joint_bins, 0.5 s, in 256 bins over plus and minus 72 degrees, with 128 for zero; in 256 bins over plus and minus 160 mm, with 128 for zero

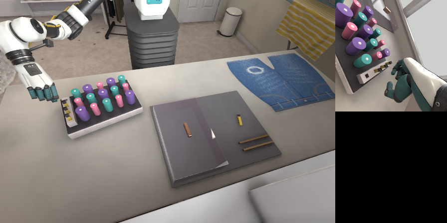R joints 41 52 84 66 -79 -49, 570 -520 135, 21 -21 -95, 76 65 3, 11, tips 18 28 107, 18 66 108, 6 43 74, -10 41 65, -21 40 59. Torso joints 226. Base. Camera 1042 -223 621, -54 21 -82, 27 96 8

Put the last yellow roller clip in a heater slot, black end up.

132 116 130 91 120 190 30 128 128 128 128 128 128 128 128 128 128 128 129 128 128 128 128 128 128 128
